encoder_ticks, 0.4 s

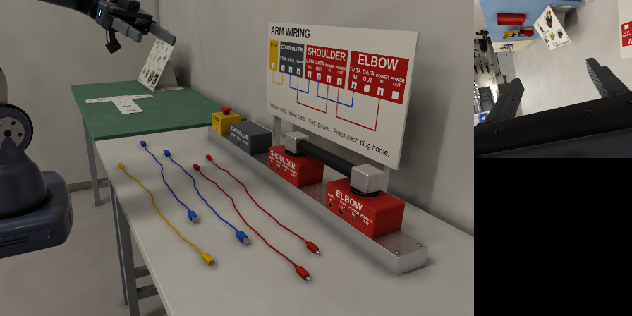R joints -25 -6 109 -70 83 -87, 385 -79 408, 43 -83 -36, 85 51 -13, 88. Torso joints 529. Base. Camera 171 -921 467, 40 84 -36, 90 -43 0
1769,1977,3288,1255,2988,1053,88,529,0,0,2048

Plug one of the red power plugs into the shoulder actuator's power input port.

1869,2116,3163,1355,2947,1380,74,529,0,0,2048
